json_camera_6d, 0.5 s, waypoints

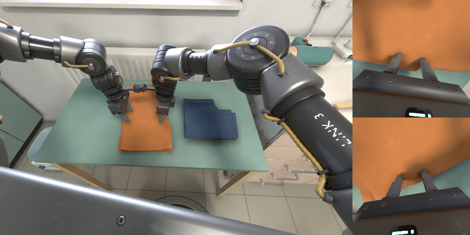R -65 -12 675, -16 58 80, 1 -81 59, 50. L -214 -13 677, 12 58 80, -1 81 -59, 50. Base. Camera 562, 0 -59 -81
{"right": {"position": [-0.065, -0.012, 0.675], "rotation": [-0.988, -0.102, -0.118, 0.014, -0.811, 0.585], "gripper": 0.050}, "left": {"position": [-0.214, -0.013, 0.677], "rotation": [0.993, -0.061, -0.105, -0.012, 0.811, -0.585], "gripper": 0.050}, "base": [0.000, 0.000, 0.000]}

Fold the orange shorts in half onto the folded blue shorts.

{"right": {"position": [-0.065, -0.007, 0.682], "rotation": [-0.986, -0.107, -0.125, 0.014, -0.812, 0.584], "gripper": 0.050}, "left": {"position": [-0.214, -0.008, 0.683], "rotation": [0.992, -0.059, -0.109, -0.016, 0.811, -0.585], "gripper": 0.050}, "base": [0.000, 0.000, 0.000]}
